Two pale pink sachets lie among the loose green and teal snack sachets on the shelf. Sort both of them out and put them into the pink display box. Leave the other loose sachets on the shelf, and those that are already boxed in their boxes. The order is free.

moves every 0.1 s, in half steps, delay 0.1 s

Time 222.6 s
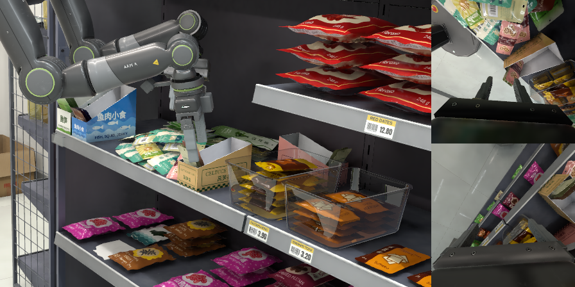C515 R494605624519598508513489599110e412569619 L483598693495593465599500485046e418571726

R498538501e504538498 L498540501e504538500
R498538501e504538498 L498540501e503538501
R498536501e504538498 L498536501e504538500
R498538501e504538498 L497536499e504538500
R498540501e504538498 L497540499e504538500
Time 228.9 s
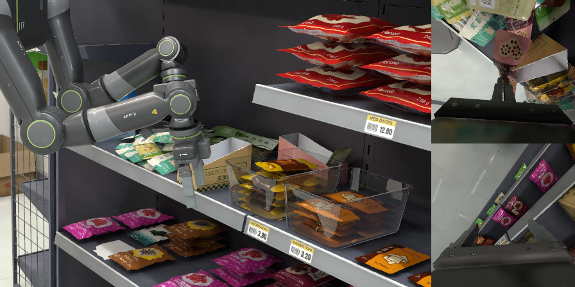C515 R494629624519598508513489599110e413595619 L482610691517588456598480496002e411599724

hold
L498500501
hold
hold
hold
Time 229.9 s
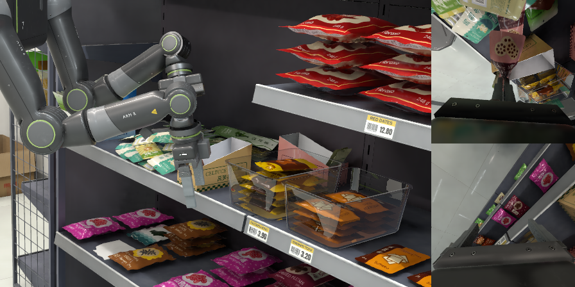C515 R494629624519598508513489599110e413595619 L488607691521587457597478504002e416598726

L600478511494466491500
L605478513493464492500
L607480513492464490500
L607482513491466489500
L607482515491466489500
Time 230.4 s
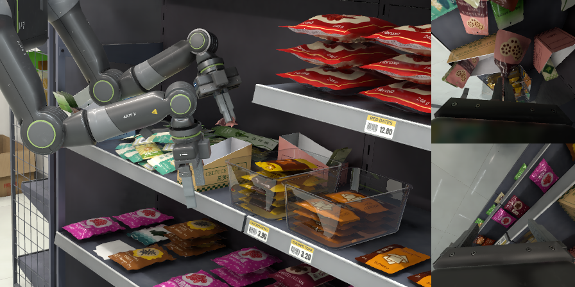C515 R494629624519598508513490599110e413595619 L516602694540583461590474535002e432590731

L606484515491464489500
L604486516491464489500
L604486516491466489500
L600488518491466489500
L593492516491468489500
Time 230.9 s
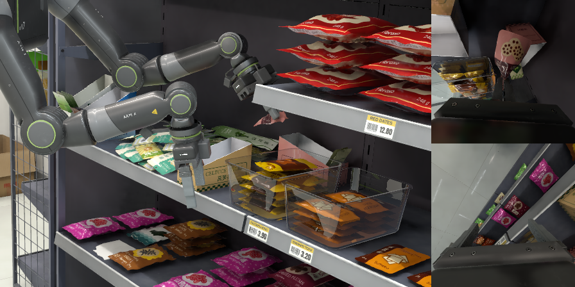C515 R494629624519598508513490599110e413595619 L546598698558576470571470564002e446578733

L584500515491470489500
L573510514491474489500
L543532510493482488500
L516550508494490490500
L498558505493494492500
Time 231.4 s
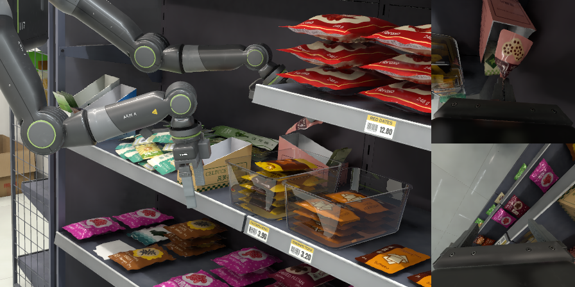C515 R494629624519598508513490599110e413595619 L568601702572567481549471582002e457565730

L493552503493496492500
L490544502495498493500
L490538502496500495500
L492530501497500497500
L493520503497498497500
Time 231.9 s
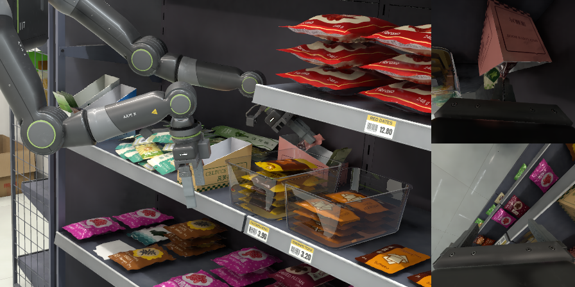C515 R494629624519598508513489599110e413595619 L568616703576561479545473585002e455568730

L492508501
hold
hold
hold
hold
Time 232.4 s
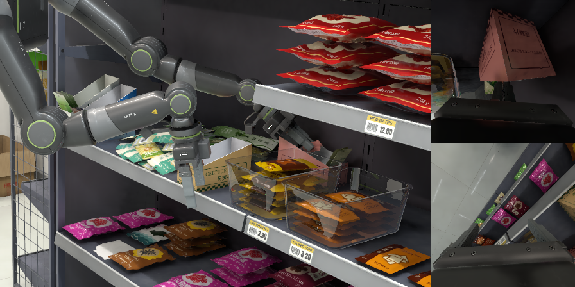C515 R494629624519598508513489599110e413595619 L568619703577560479544473586002e455568729

hold
L496494500
L493494499
L493494499
hold
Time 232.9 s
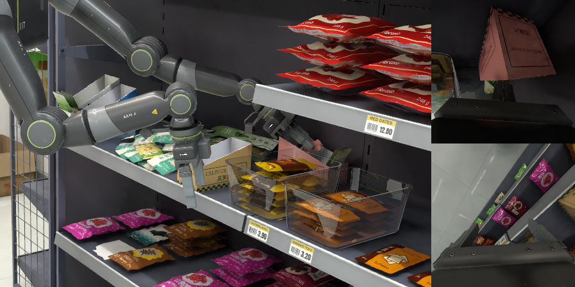C515 R494629624519598508513489599110e413595619 L568618703577560479544473586002e455568729

hold
hold
L496496500500500500528
hold
hold
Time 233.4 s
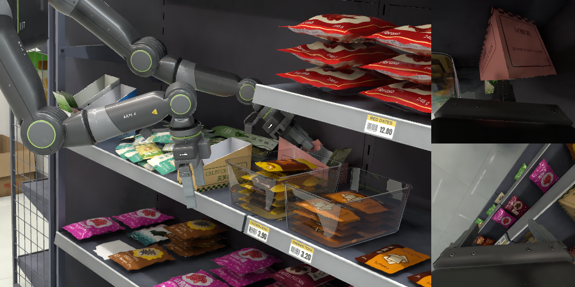C515 R494629624519598508513489599110e413595619 L568618702577560479544473586002e455568729

hold
hold
hold
hold
hold
